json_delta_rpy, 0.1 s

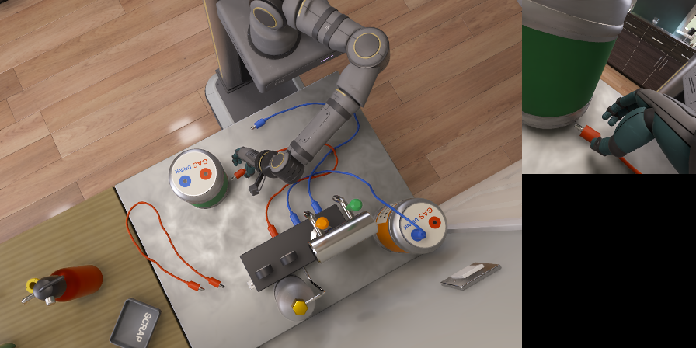R 347 -250 51, 12 -32 -94, -99 -15 -8, 30, tips 12 18 105, 18 61 105, 3 61 105. Base. Camera 553 -296 1146, -15 8 -99, 46 89 0

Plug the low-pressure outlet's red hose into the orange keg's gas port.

{"arm": {"position": {"x": 1.2, "y": 0.8, "z": -6.2}, "rotation": {"roll": -0.5, "pitch": 0.2, "yaw": 0.0}}}
